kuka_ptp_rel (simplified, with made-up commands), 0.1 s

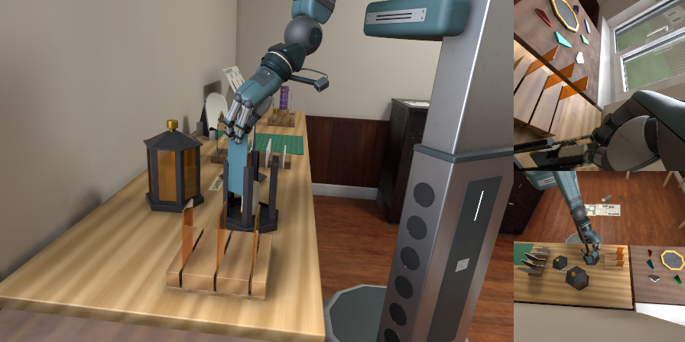R joints -98 62 99 -27 -30, -20 600 958, 27 24 -93, -52 85 6, 0, tips 15 40 123, 21 51 125, 4 51 125. Torso joints 868. Base. Camera -643 868 1123, 84 -42 -33, -43 -90 5

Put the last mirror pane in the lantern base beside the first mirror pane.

PTP_REL {A1 0.00, A2 2.25, A3 -1.57, A4 -0.69, A5 0.00}
